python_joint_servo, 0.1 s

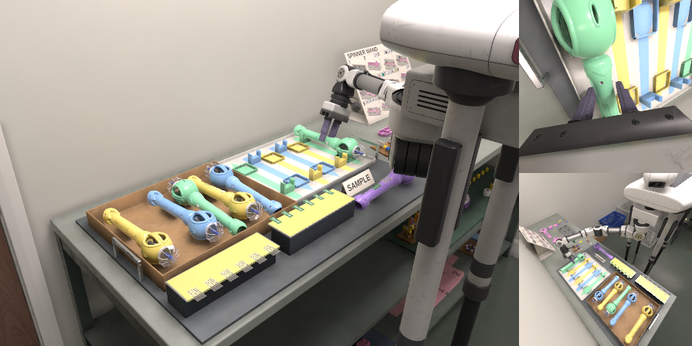R joints 64 85 -88 44 109 -96 -19, 756 -368 54, 1 43 -90, 0 90 43, 38. Torso joints 668. Base. Camera -133 776 663, 65 -61 -46, -68 -73 0
arm.servo_j([1.119, 1.490, -1.535, 0.772, 1.906, -1.680, -0.326])
arm.gripper.move(0.038)
torso.move(0.668)
base.move(0.000, 0.000, 0.000)

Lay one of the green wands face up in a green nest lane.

arm.servo_j([1.115, 1.486, -1.536, 0.767, 1.901, -1.683, -0.344])
arm.gripper.move(0.018)
